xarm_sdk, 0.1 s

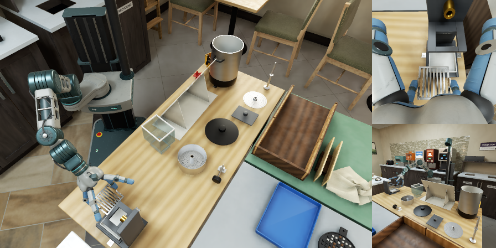R 738 140 888, 44 52 -73, 20 -85 -49, 160, tips 0 -122 140, 122 0 139, 0 79 157, -78 0 157. Base. Camera 1151 402 1862, -62 7 -78, 10 100 1
arm.set_servo_cartesian([737.6, 140.2, 888.4, -146.4, -28.6, -4.3])
arm.set_gripper_position(850)
arm.move_thumb(0.0, -121.7, 139.5)
arm.move_index(122.2, 0.0, 139.2)
arm.move_middle(0.0, 78.5, 157.0)
arm.move_ring(-78.4, 0.0, 157.0)
base.move(0.0, 0.0, 0.0)

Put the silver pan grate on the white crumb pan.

arm.set_servo_cartesian([768.8, 143.0, 880.9, -146.4, -29.1, -4.8])
arm.move_thumb(0.0, -121.5, 139.8)
arm.move_index(122.3, 0.0, 139.1)
arm.move_middle(0.0, 67.2, 158.8)
arm.move_ring(-66.0, 0.0, 158.6)
